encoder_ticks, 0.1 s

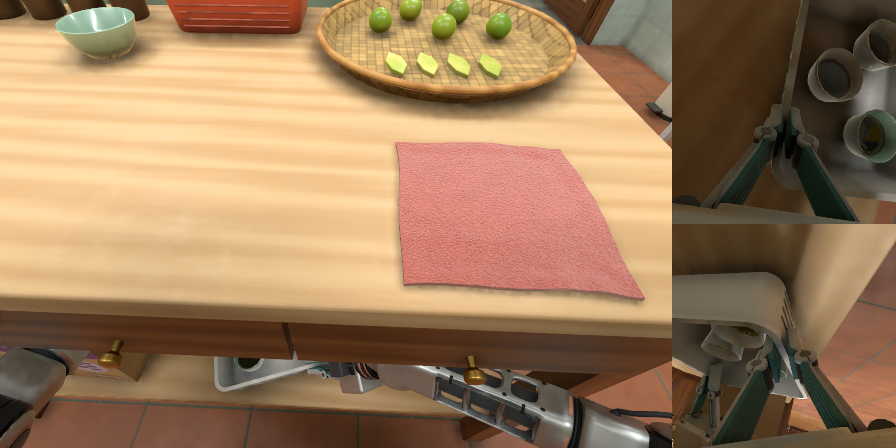R joints 78 18 -77 82 56 -44 -42, 587 60 300, 17 59 -79, -89 -24 -38, 8. L joints 76 21 -22 50 -139 84 -105, 728 262 299, 8 -56 -82, -95 -29 10, 3. Torso joints 19. Camera 358 3 1054, 64 3 -77, 4 -100 0
2941,2255,1177,2978,2689,1549,1573,8,2917,2285,1800,2621,468,3007,859,3,19

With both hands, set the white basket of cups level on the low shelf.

2929,2252,1181,2957,2667,1588,1561,0,2950,2265,1792,2549,470,2993,833,0,19
